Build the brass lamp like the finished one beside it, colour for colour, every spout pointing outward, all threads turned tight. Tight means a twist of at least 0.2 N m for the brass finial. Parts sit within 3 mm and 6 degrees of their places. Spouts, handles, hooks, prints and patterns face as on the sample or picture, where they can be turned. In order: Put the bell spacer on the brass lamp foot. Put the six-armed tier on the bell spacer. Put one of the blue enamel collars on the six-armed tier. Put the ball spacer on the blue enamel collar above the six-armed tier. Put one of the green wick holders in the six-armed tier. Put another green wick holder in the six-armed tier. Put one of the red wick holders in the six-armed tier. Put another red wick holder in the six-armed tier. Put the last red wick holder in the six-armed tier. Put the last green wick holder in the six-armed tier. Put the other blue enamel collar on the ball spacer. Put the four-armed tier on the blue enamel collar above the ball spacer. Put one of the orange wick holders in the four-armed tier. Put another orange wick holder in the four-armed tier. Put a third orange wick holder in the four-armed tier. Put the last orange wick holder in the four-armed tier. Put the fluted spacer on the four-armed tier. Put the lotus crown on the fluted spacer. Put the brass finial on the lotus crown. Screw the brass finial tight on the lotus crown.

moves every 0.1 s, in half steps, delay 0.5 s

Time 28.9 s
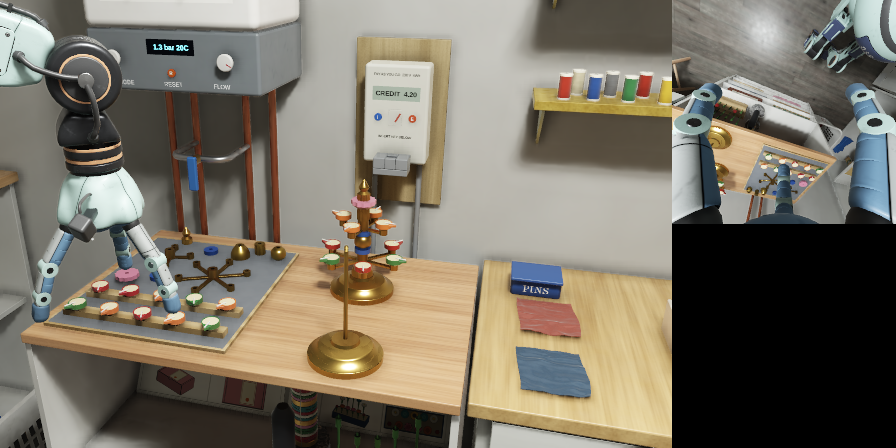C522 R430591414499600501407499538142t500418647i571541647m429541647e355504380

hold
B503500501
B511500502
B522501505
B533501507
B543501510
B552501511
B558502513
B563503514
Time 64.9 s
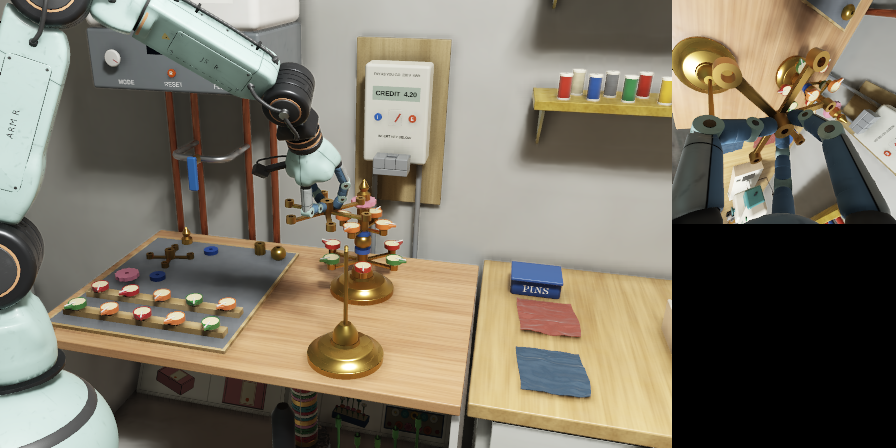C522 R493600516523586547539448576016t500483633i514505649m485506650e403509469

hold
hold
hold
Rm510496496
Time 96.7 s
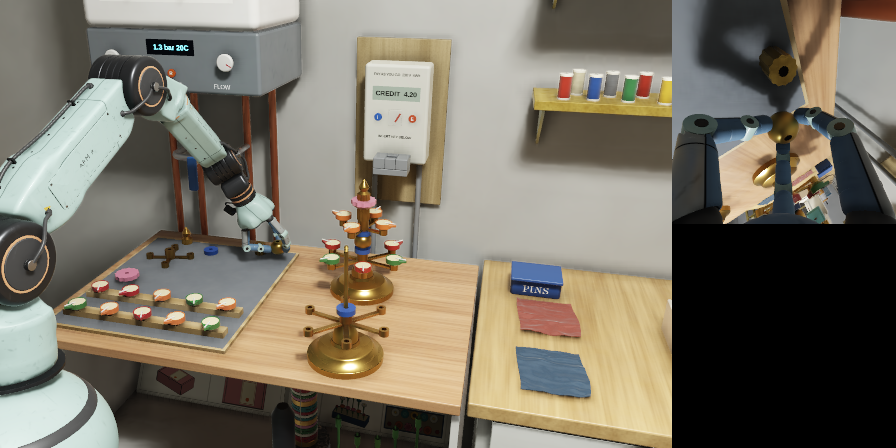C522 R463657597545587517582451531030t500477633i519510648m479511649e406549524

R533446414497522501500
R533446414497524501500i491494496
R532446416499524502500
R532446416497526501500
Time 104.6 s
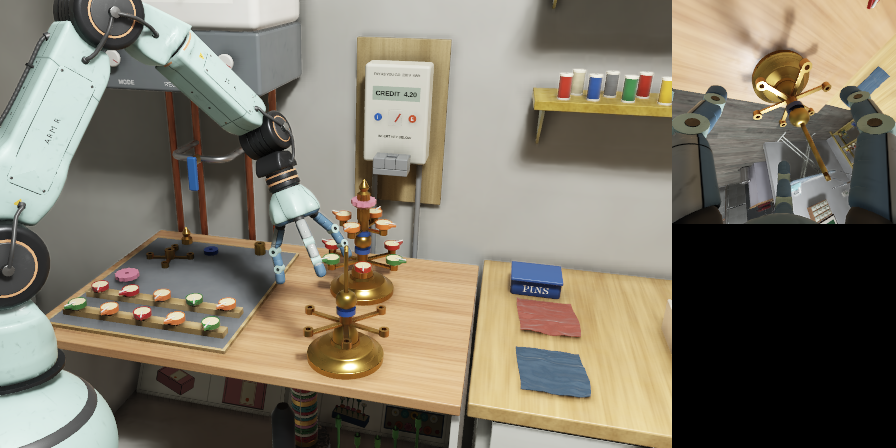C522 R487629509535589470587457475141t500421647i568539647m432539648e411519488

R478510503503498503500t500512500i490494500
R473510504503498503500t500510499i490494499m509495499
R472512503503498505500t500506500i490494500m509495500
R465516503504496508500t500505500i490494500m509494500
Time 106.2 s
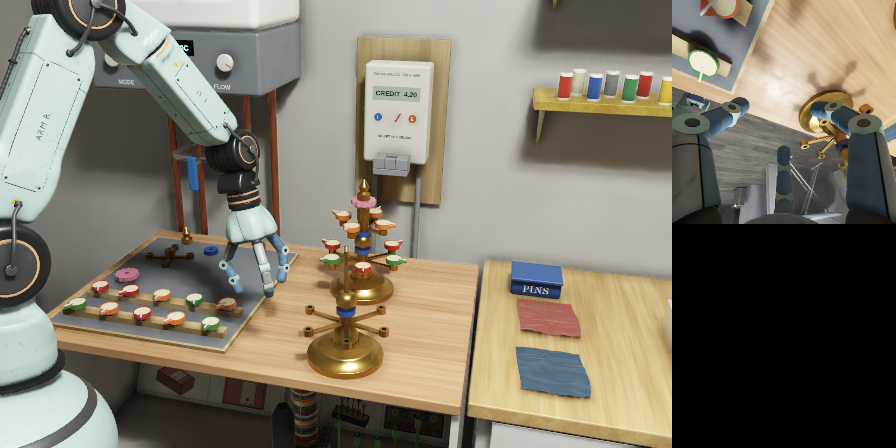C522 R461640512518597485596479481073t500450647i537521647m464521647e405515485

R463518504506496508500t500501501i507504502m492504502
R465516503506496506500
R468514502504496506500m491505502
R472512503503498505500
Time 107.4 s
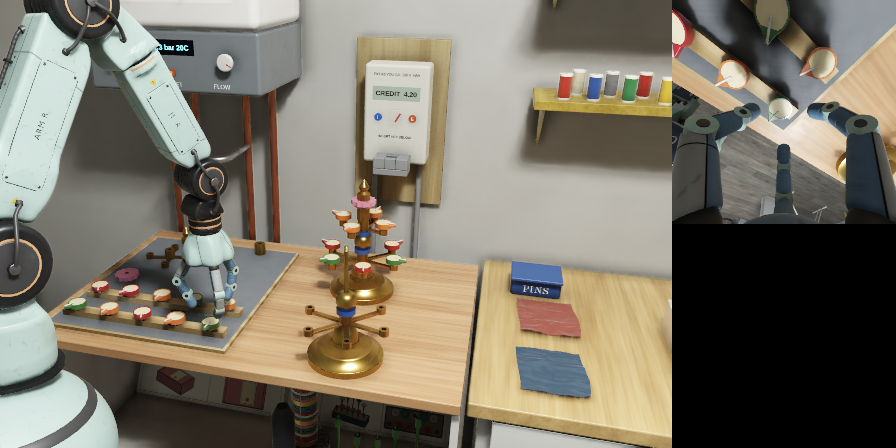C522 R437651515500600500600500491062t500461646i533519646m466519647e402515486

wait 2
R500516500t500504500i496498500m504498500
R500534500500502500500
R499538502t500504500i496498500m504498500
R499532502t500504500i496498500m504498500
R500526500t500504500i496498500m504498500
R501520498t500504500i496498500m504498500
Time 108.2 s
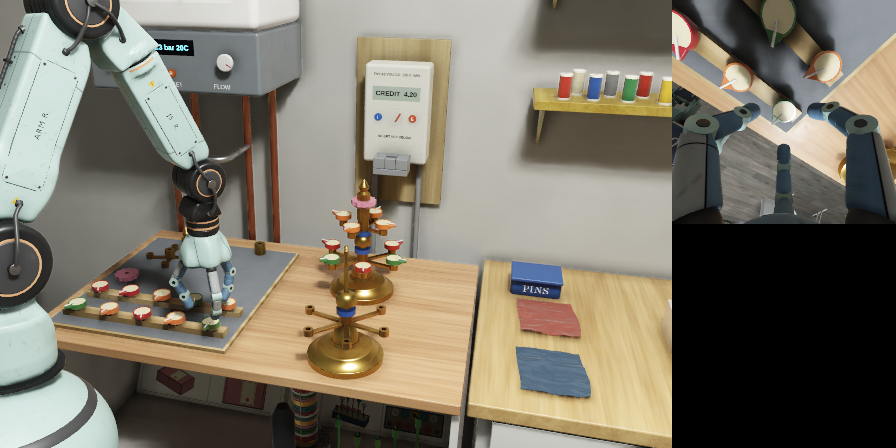C522 R436652515500600500600500491062t500461646i533519646m466519647e402515486

R500512500t500504500i496498500m504498500
Rt500504500i496498500m504498500
Rt500504500i496498500m504498500
Rt500504500i496498500m504498500
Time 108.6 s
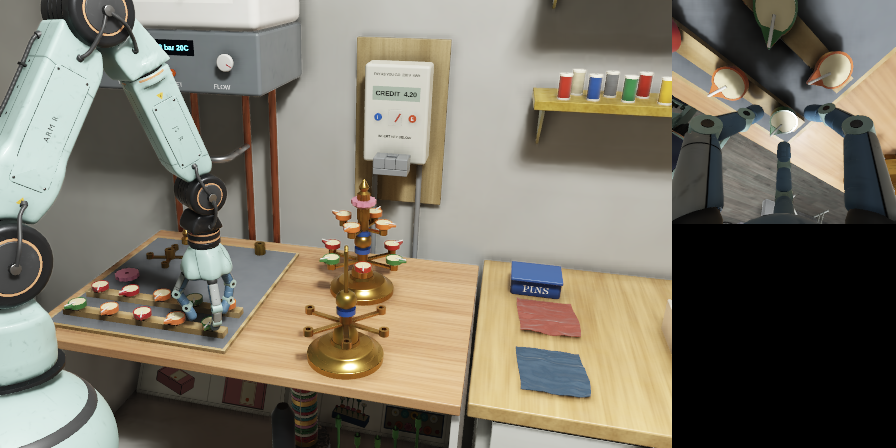C522 R436659515499600500600501491052t500466646i529517646m470517646e407519491

Rt500504500i496498500m504497500
Rt500504500i496497500m504497500
Rt500504500i496497500m504497500
Rt500502500i497498499m503498499
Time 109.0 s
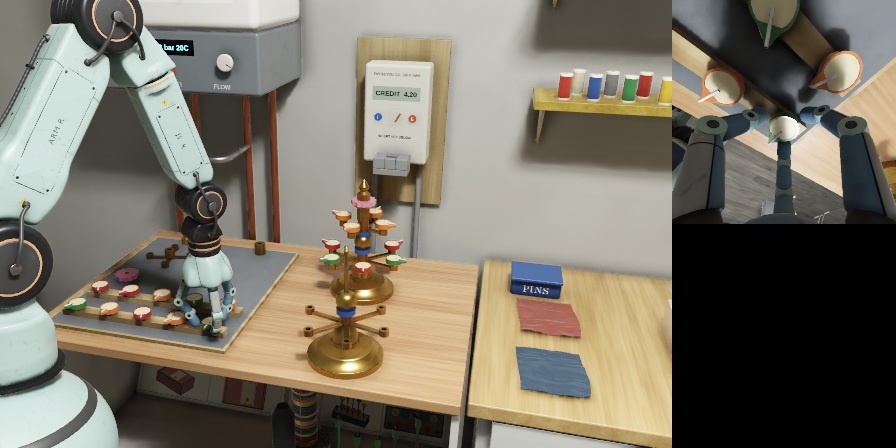C522 R436662515500600500600500491042t500471646i525515646m475515646e408520493

Rt500507497i491495495m510495495
Rt500512495i485491492m515491492
Rt500513494i484491491m516491491
Ri485491492m515491492
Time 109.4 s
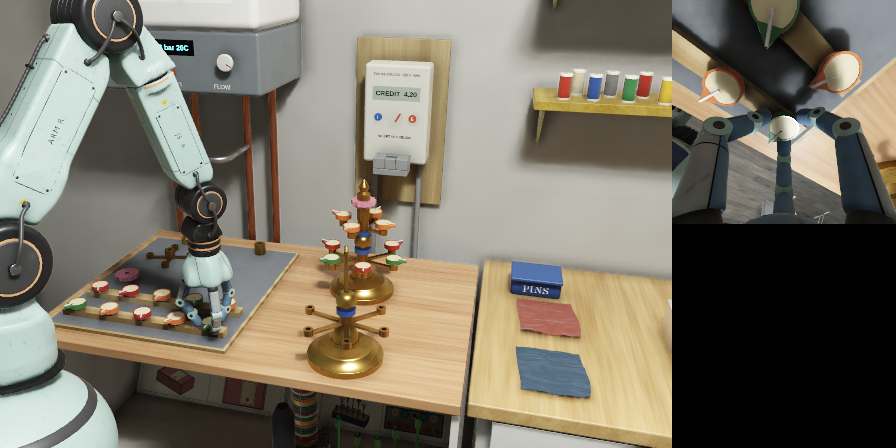C522 R436662515500600500600500491033t500476647i521512647m479512647e408520493

R500496500500502500500
R501480498i485492493
R506464496500504500500
R528454484500512500500
R554450472500522500500
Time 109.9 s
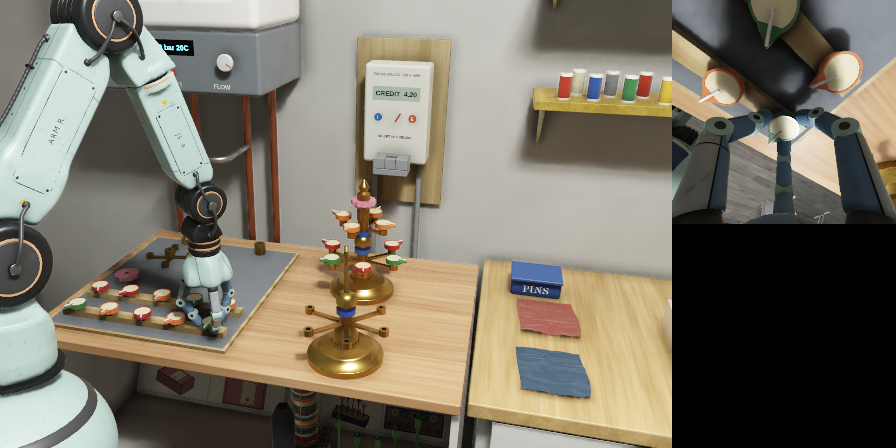C522 R436662515500600500600500491030t500477646i520511646m480511646e408520493

R579450459500534500500
R590456452498544499500
R596462448498552499500
R600462447498558499500
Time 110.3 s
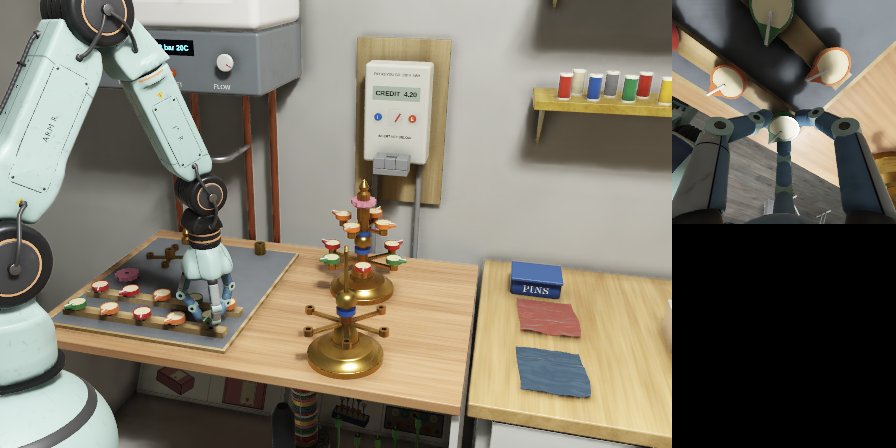C522 R437657515500600500599500488030t500477646i519511646m480511646e406518490

R597464448500554500500
R588468451498546499500
R575472458499534497500
R565476465499526497500
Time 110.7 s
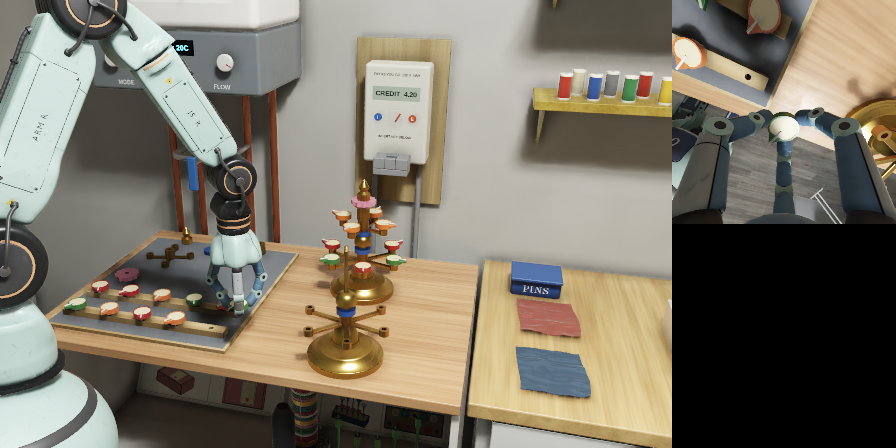C522 R454646506499600500592501461030t500477646i519511646m480511646e407515482

R551482473499518497500
R538488481500512500500
R520494490
hold
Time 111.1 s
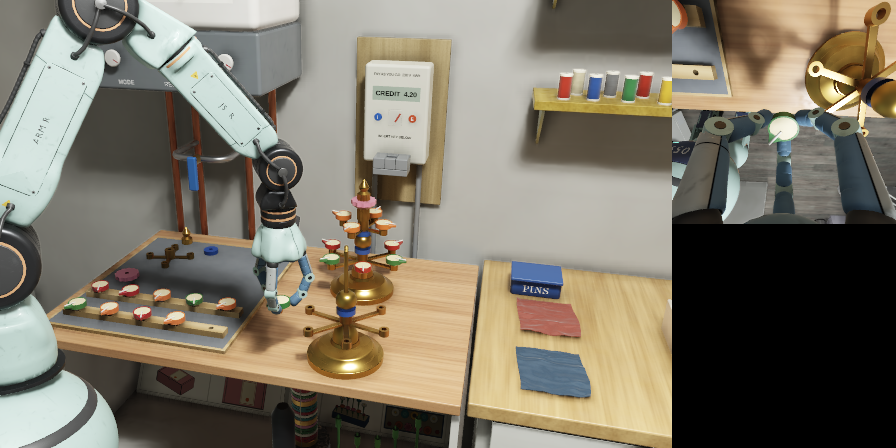C522 R474639495499600500571501430030t500477646i519511646m480511646e414516477

hold
hold
hold
hold
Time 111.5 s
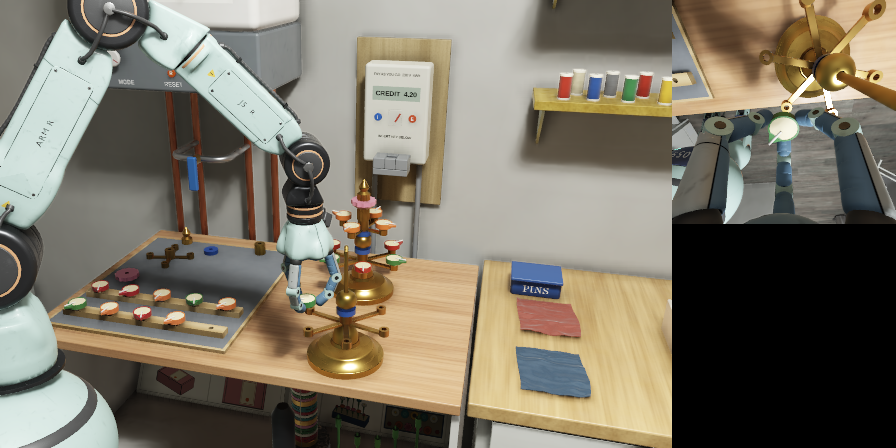C522 R484635490499600501562501422030t500477646i519511646m480511646e419517475

hold
R501518498
R501536498502500501500
R501542498501500503500
R501534498
R500526500
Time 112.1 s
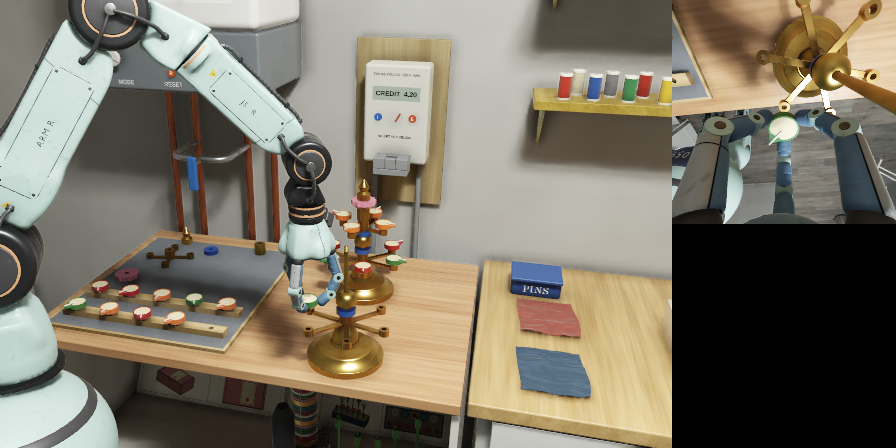C522 R484635490499600501562501422030t500477646i519511646m480511646e419517475

R500516500
R500512500
R500510500
hold
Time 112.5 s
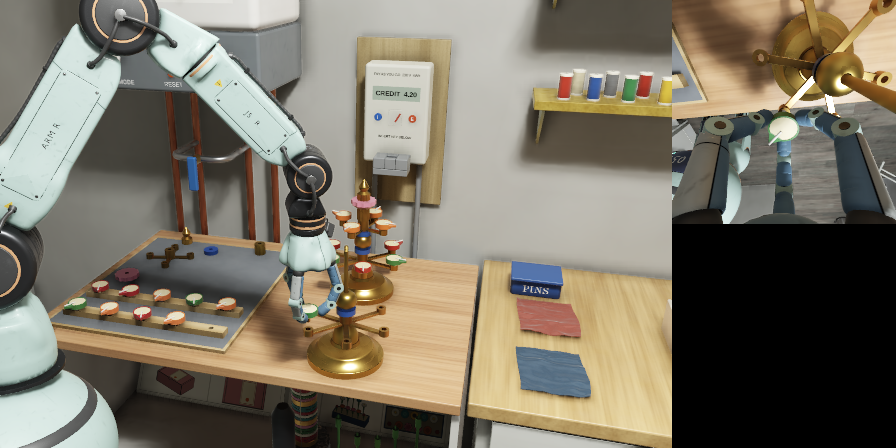C522 R484641489499600501562502422030t500477646i519511646m480511646e423520476

hold
R500500500
hold
Rt500509496i489494495m512494495
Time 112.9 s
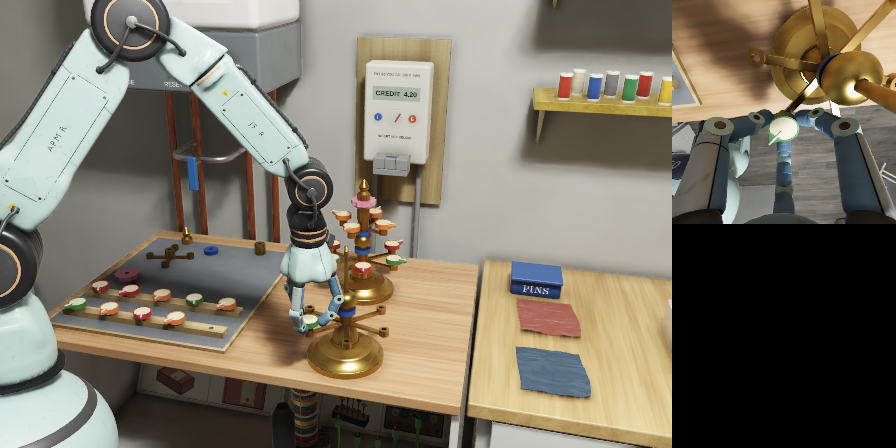C522 R484645489498600501562502422030t500477646i519512646m480511646e425521476

Rt500503499i496498499m504498499
Rt500499500i501501500m499500500
Rt500497500i503502500m497501500
Rt500496500i504502500m496502500
hold
Rt500498500
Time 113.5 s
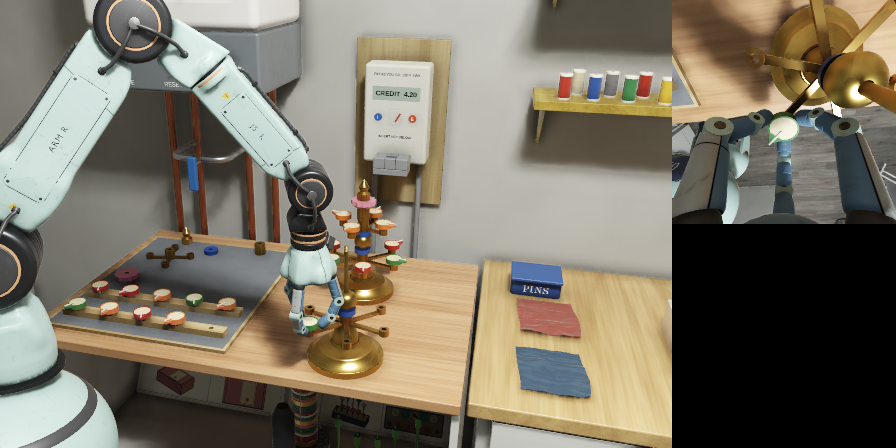C522 R484646489498600501562502422030t500477646i519512646m480511646e426522477

Rt500498500i502501500
Rm499501500
hold
Rm499501500
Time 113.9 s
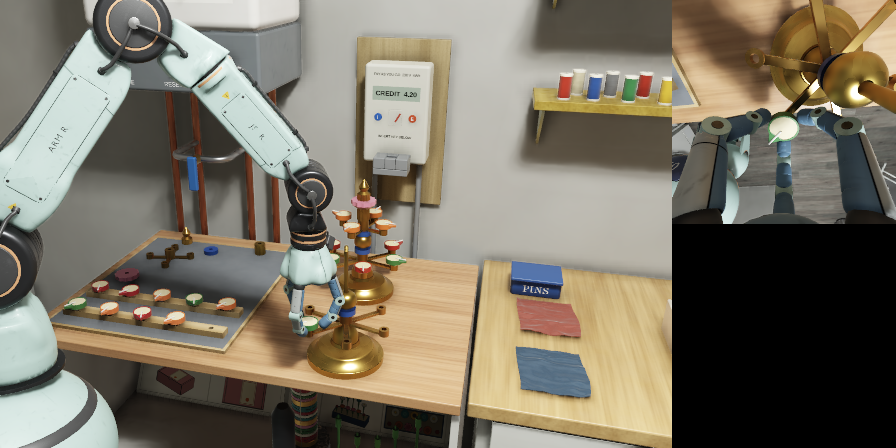C522 R484646489499600501562502422036t500474646i522513646m477513646e426522477

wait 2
R498472499500502500500t500499500i501500500
R489446503500504500500
R453446509500512500500
R413468519500522500500
R389494535500530500500
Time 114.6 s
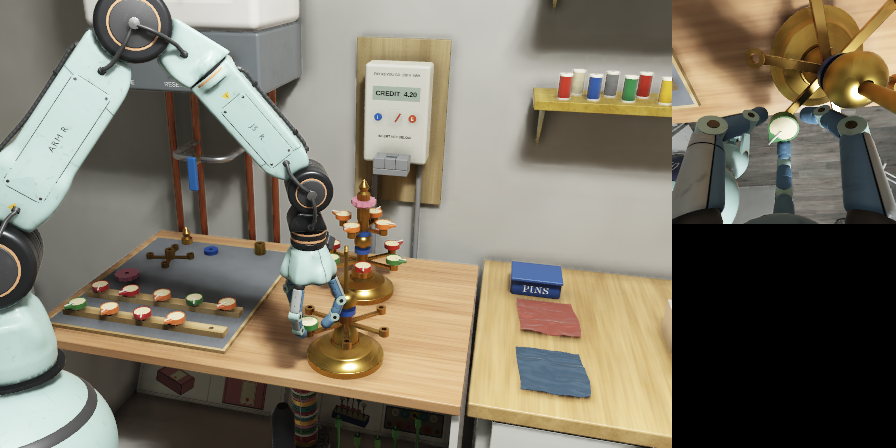C522 R484646489499600501562502422043t500471646i525515646m474515647e426522477

R385516548499536502500
R389528566499542502500
R401532581499546502500
R411530590499548502500
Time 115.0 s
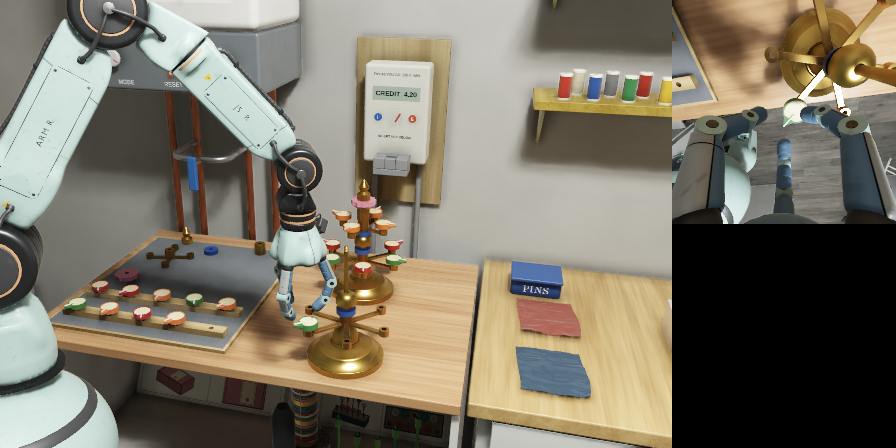C522 R477637491499600502557502418044t500470646i526515646m474515647e418517475

R416530600500550500500
R420530602500544500500
R425528597502538501500
R432526589502530501500
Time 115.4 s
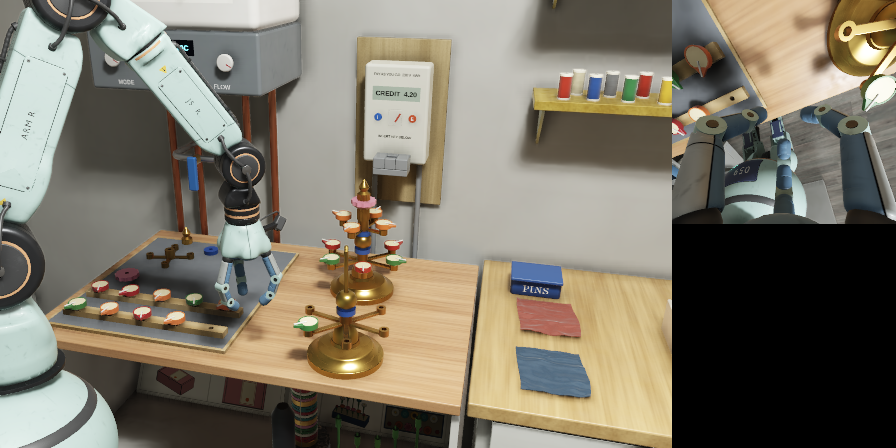C522 R454641502500600501532501405044t500470646i526515646m474515647e405512477

R444522574501522503500
R457518559501516503500
R471512543502510501500
R484506524
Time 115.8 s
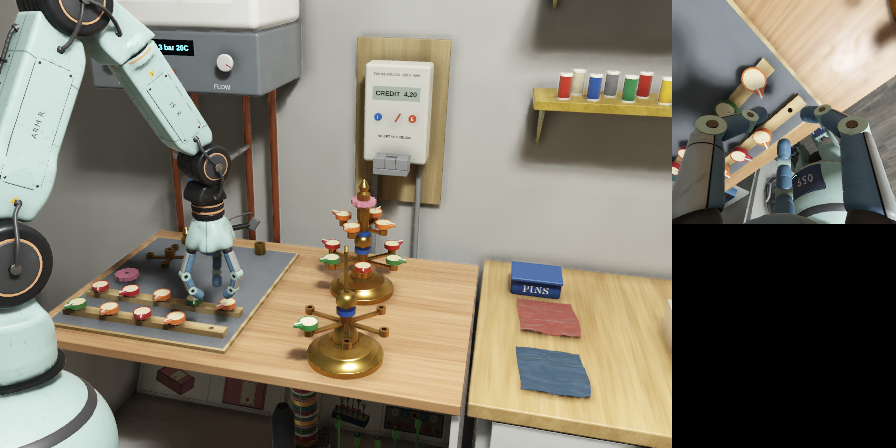C522 R436647523500600499498499400044t500470646i526515646m474515647e401514485

hold
hold
R500500500
hold
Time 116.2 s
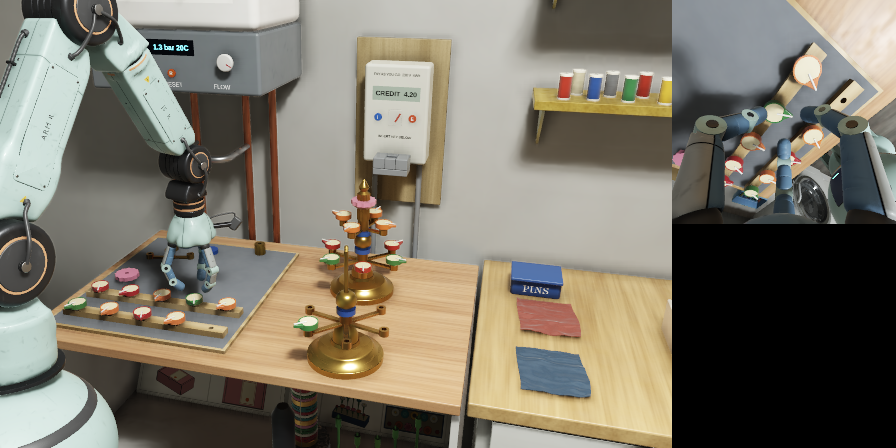C522 R424651537500600499483499401044t500470646i526515646m474515647e398518494

hold
hold
hold
R500518500
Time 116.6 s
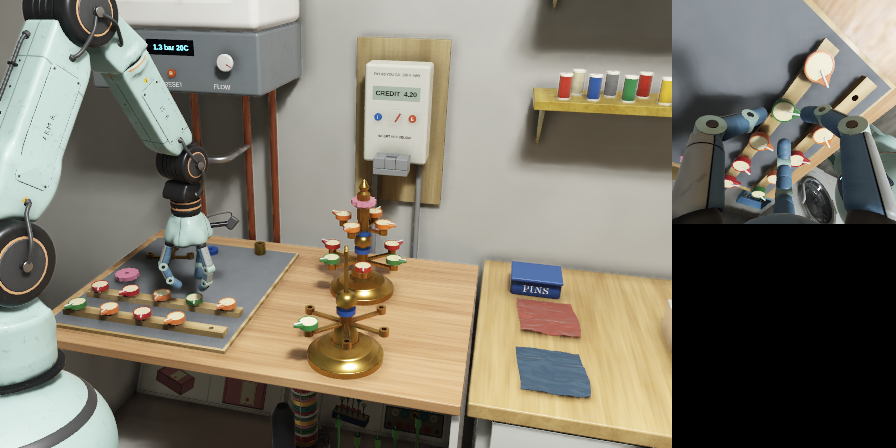C522 R423652539499600500482500402044t500470646i526515646m474515647e398519496

R500534500
R500536500
R500532500500502500500
R500526500
R500520500
R500512500
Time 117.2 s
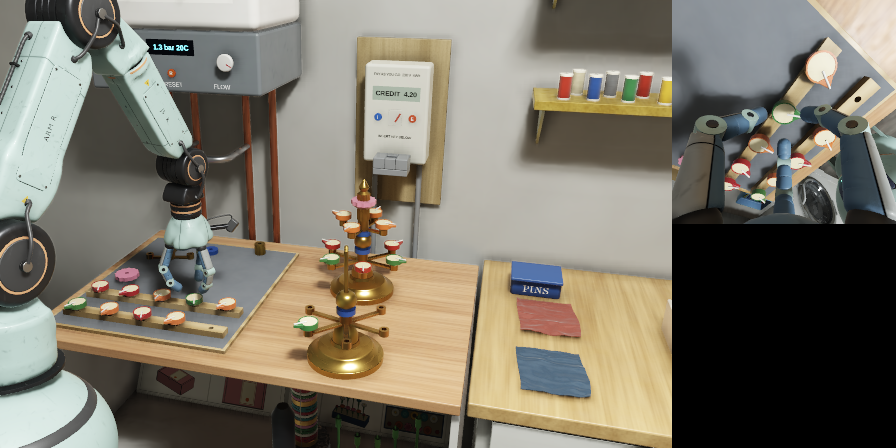C522 R423654539499600500482500402044t500470646i526515646m474515647e398519497

hold
hold
hold
Rt500504500i496498500m504497500
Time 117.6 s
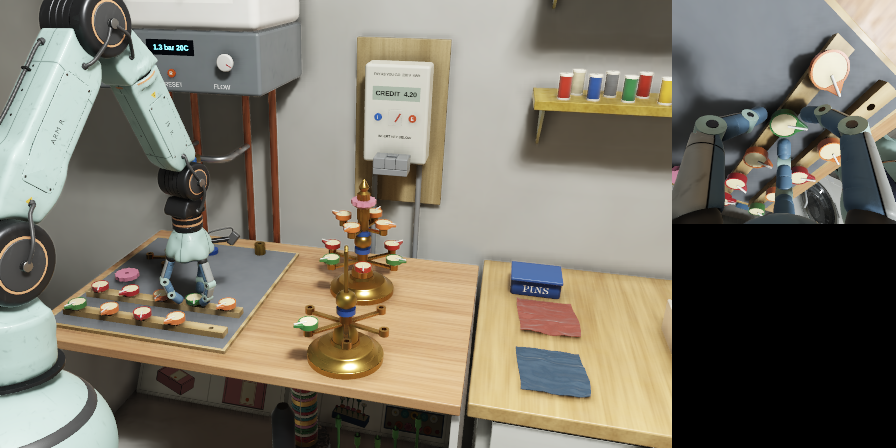C522 R423661539499600499481499402044t500470646i526515646m474515647e401523501

hold
Rt500504500m504497500
Rt500504500i496498500m505498500
Rt500504500i496498500m505498500
Rt500504500i496498500m505498500
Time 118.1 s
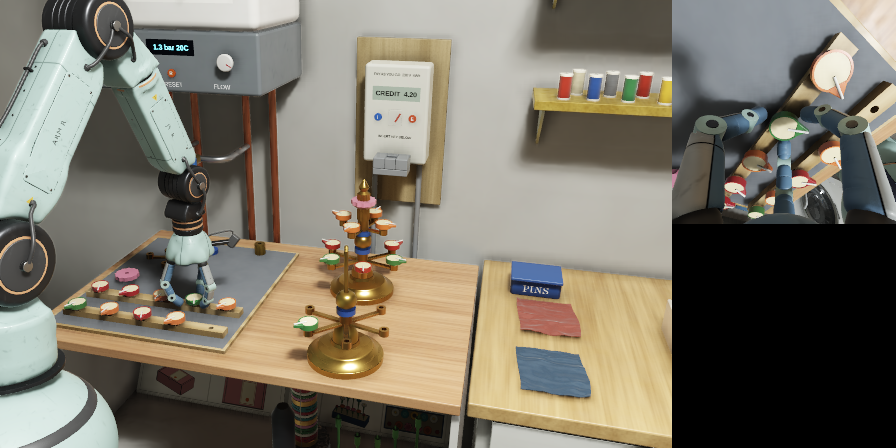C522 R423662539499600500481500402044t500470646i526515646m474515647e401524502

Rt500501500i497498499m504498499
Rt500506497i491495496m510494495
Rt500511495i485491492m516491491
Rt500513495i483491492m517491491
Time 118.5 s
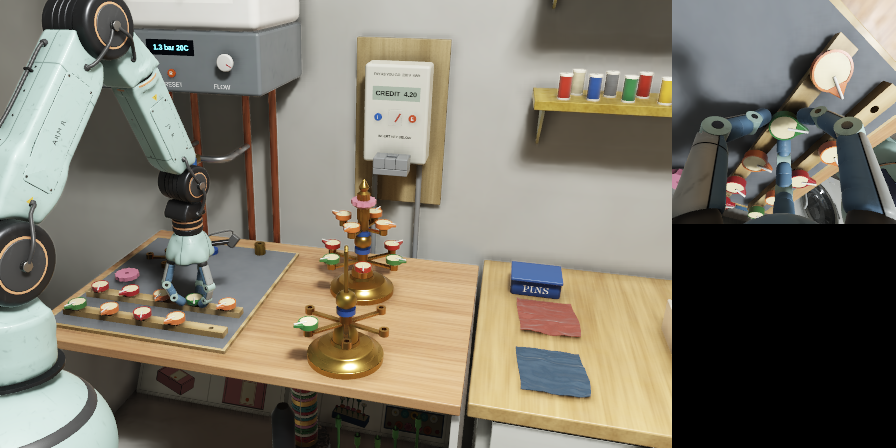C522 R423662539499600500481500402034t500475646i522513646m479512647e401524502

Rt500512495m516491492
hold
hold
R502478501
R511458499500498500500
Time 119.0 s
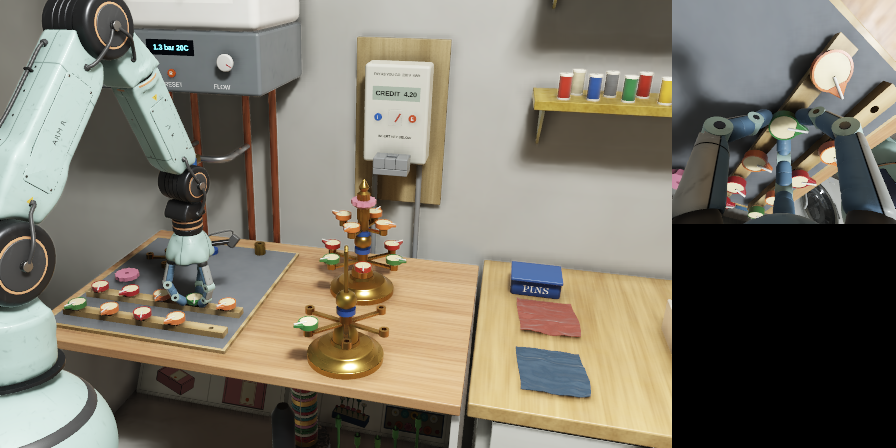C522 R423662539499600500481500402030t500477646i521511646m481511646e401524502

R539444492500494500500
R568440485500488500500
R594440479500484500500
R609444477498482499500
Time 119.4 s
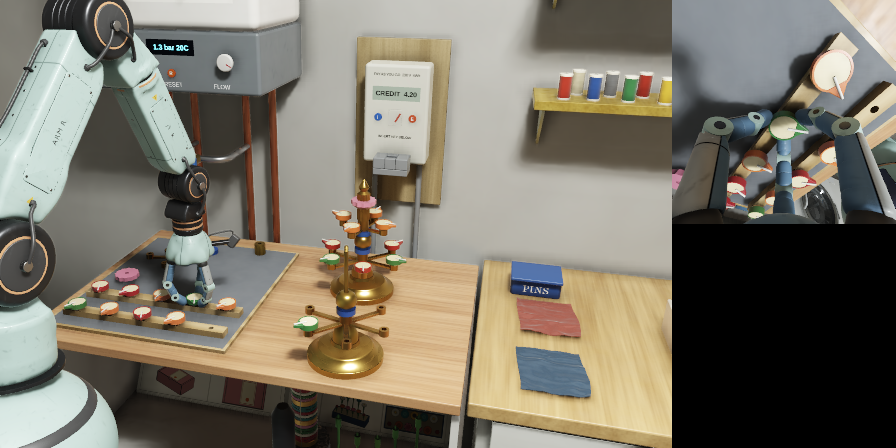C522 R423661539499600499481499402030t500477646i520511646m481511646e401524502

R616448475498480499500
R616450475500478500500
R616450475500476500500
R616450475499474497500
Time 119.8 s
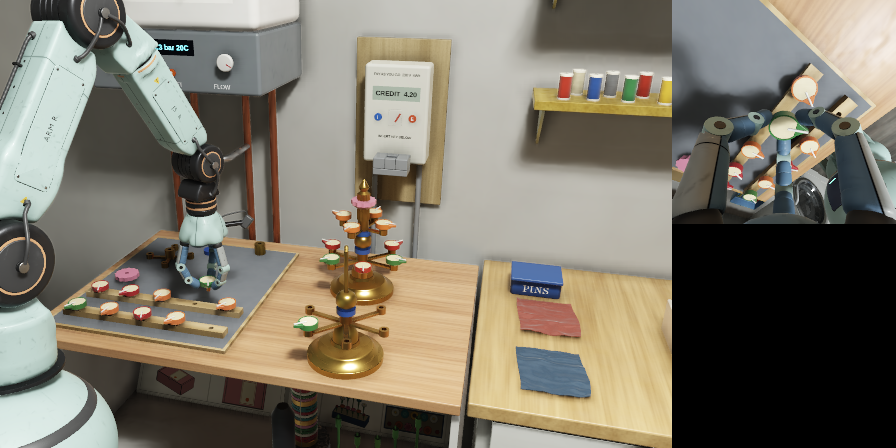C522 R433649537499600500487500401030t500477646i520512646m481510646e401519495

R618450476499470497500
R616452475501468498500
R616450475500468500500
R615452473498470499500
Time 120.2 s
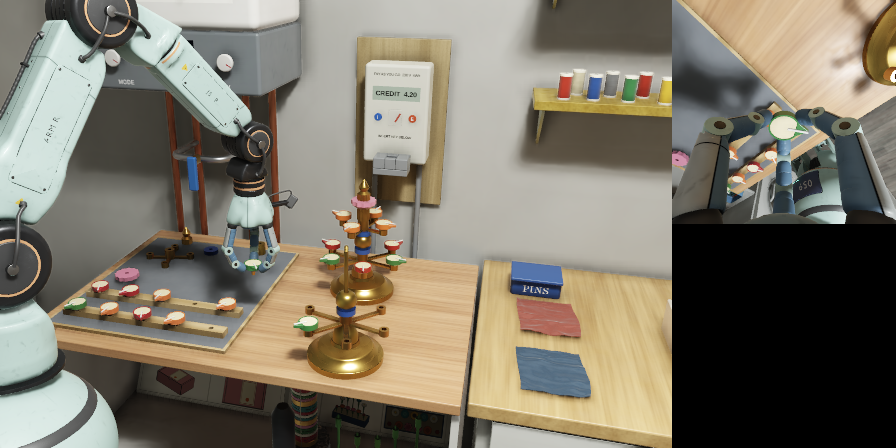C522 R458638532499600500503500400030t500477646i520512646m481510646e408518490

R616456467499470497500
R611466457501472498500
R603482438501474498500
R588504420501476498500
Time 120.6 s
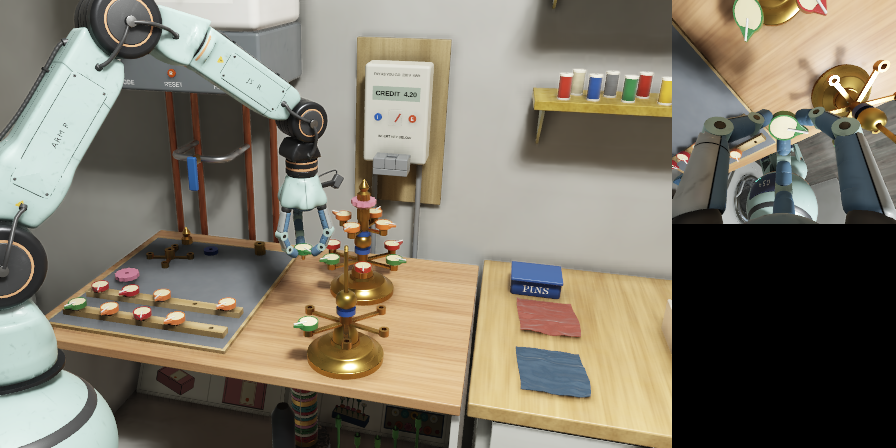C522 R483627527499600501525501403030t500477646i520511646m481510646e417522487

R558532408500480500500
R527554406498484499500
R507560416499486497500
R496556431501488498500
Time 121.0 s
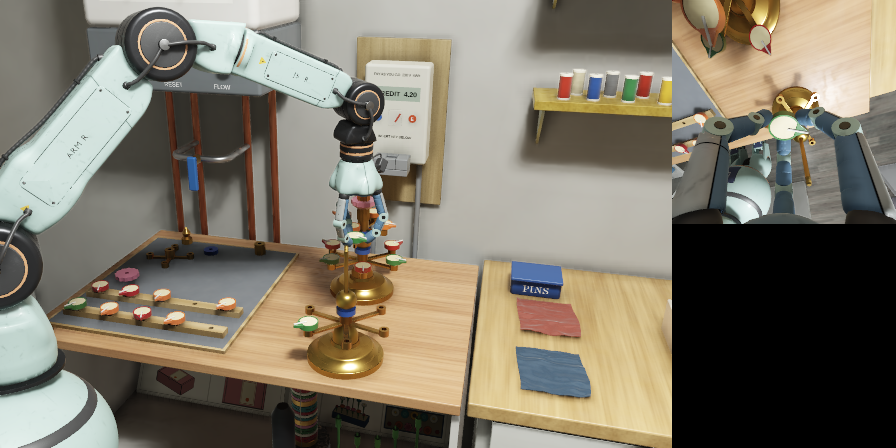C522 R508618519499600500546501411030t500477646i520511646m481510646e431529486

R492544449500492500500
R491534463498494499500
R494518481
hold
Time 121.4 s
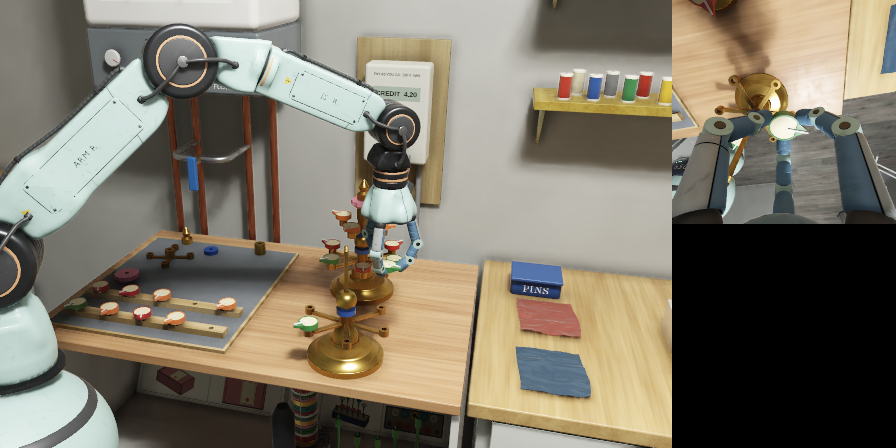C522 R519626499499600500558501419030t500477646i520511646m481510646e440534479

hold
hold
hold
Ri485491492m516492492
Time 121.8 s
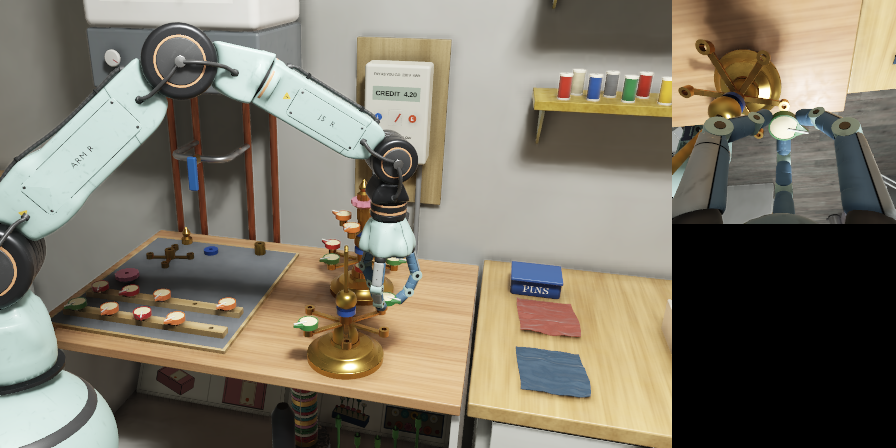C522 R517635489500600500563500422030t500477646i520511646m481510646e441534475

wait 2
R500520500502498501500
R502538501502496501500
R502542501502496501500
R500534500
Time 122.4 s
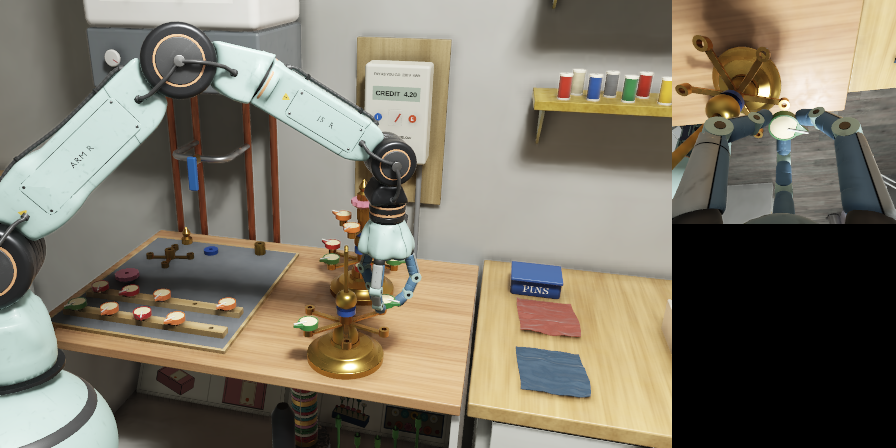C522 R517635489500600500563500422030t500477646i520511646m481510646e441533475

R498524499
R500516500
R500512500
R500510500
